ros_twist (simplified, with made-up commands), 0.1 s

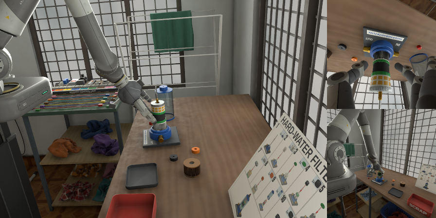R 540 221 961, 48 22 -85, -41 91 0, 74, tips 0 -50 176, 30 121 161, 0 47 178, -30 120 161. Base. Camera 844 -839 1437, -21 90 -38, 98 19 -8

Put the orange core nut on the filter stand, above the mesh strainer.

twist: {linear: {x: -0.038, y: -0.012, z: 0.013}, angular: {x: 0.00, y: 0.00, z: 0.00}}
gripper: {position: 0.075}
thumb: {thumb_x: 0.000, thumb_y: 0.000, thumb_z: 0.000}
index: {index_x: 0.000, index_y: 0.015, index_z: -0.007}
middle: {middle_x: 0.000, middle_y: 0.000, middle_z: 0.000}
ring: {ring_x: 0.000, ring_y: 0.011, ring_z: -0.002}
cmd_vel: {linear: {x: 0.000, y: 0.000}, angular: {z: 0.00}}
